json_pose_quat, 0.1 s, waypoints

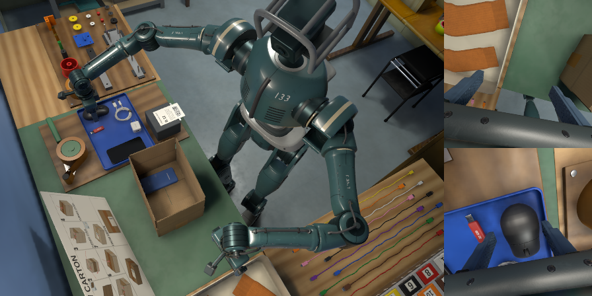R 467 -567 50, -1 -1 -100, -27 -96 1, 76. L 510 256 247, -1 0 -100, -17 -99 0, 110. Base. Camera 742 317 1268, -41 -28 -87, -71 70 11
{"right": {"position": [0.467, -0.567, 0.050], "rotation": [0.006, 0.991, -0.134, -0.003], "gripper": 0.076}, "left": {"position": [0.510, 0.256, 0.247], "rotation": [0.000, 0.996, -0.085, -0.007], "gripper": 0.110}, "base": [0.000, 0.000, 0.000]}

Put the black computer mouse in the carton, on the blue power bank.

{"right": {"position": [0.469, -0.560, 0.045], "rotation": [0.006, 0.992, -0.125, -0.003]}, "left": {"rotation": [0.003, 0.997, -0.082, -0.011]}}
